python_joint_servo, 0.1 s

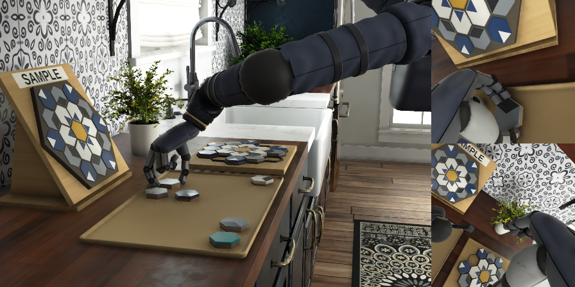R joints 127 14 -84 101 91 -96 87, 439 35 1329, 0 0 -100, 100 0 0, 96, tips 15 -12 123, 21 106 124, 4 106 125, -13 107 122, -28 104 102. L joints 72 36 -91 94 37 -84 99, 600 193 935, 0 0 -100, -83 -55 0, 43, tips 15 -17 125, 24 -75 126, 7 -75 126, -10 -40 66, -21 -39 59. Torso joints 777. Camera 149 1341 1283, 28 -94 -21, -96 -28 0
right.servo_j([2.218, 0.250, -1.459, 1.770, 1.595, -1.680, 1.522])
right.gripper.move(0.096)
right.move_thumb(0.015, -0.012, 0.123)
right.move_index(0.021, 0.106, 0.124)
right.move_middle(0.004, 0.106, 0.125)
right.move_ring(-0.013, 0.107, 0.122)
right.move_little(-0.028, 0.104, 0.102)
left.servo_j([1.261, 0.625, -1.596, 1.648, 0.650, -1.461, 1.734])
left.gripper.move(0.043)
left.move_thumb(0.015, -0.017, 0.125)
left.move_index(0.024, -0.075, 0.126)
left.move_middle(0.007, -0.075, 0.126)
left.move_ring(-0.010, -0.040, 0.066)
left.move_little(-0.021, -0.039, 0.059)
torso.move(0.777)

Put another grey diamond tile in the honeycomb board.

left.servo_j([1.270, 0.629, -1.589, 1.658, 0.660, -1.473, 1.727])
left.gripper.move(0.027)
left.move_thumb(0.016, -0.027, 0.123)
left.move_index(0.023, -0.071, 0.125)
left.move_middle(0.007, -0.072, 0.124)
left.move_ring(-0.010, -0.040, 0.063)
left.move_little(-0.021, -0.039, 0.056)
